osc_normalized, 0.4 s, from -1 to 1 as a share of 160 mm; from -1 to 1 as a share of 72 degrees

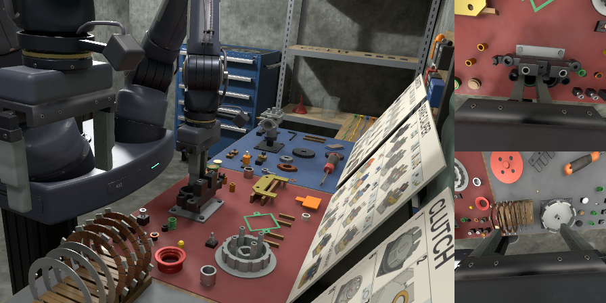R 378 -418 223, 0 0 -100, 1 -100 0, 110. L 337 -20 63, 0 0 -100, 0 -100 0, 19. Base. Camera 687 -714 411, -36 87 -34, 91 40 8

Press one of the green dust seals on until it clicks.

[0.005, -0.002, -0.003, 0.000, 0.000, 0.000, -1.00, 0.005, -0.001, 0.114, 0.000, 0.000, 0.000, 0.66, 0.000, 0.000, 0.000]
